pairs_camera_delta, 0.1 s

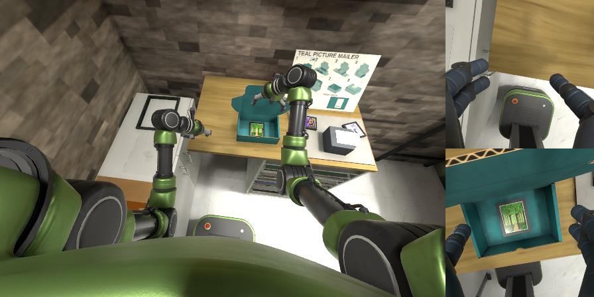R 211 -201 795, 9 21 97, 98 18 -12, 117, tips 0 -68 145, 12 66 147, -12 67 146. L -118 -66 797, 1 12 99, 100 3 -1, 71, tips 0 45 145, 12 -44 146, -12 -43 146. Base. Camera 815, 0 -46 -89

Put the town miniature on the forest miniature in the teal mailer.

R: position x=-1 y=+0 z=+0 thumb thumb_x=+0 thumb_y=+0 thumb_z=+0 index index_x=+0 index_y=+0 index_z=+0 middle middle_x=+0 middle_y=+0 middle_z=+0 | L: position x=+0 y=+0 z=+0 thumb thumb_x=+0 thumb_y=+0 thumb_z=+0 index index_x=+0 index_y=+0 index_z=+0 middle middle_x=+0 middle_y=+0 middle_z=+0 | base forward=-3 left=-22 turn_left=+0.0
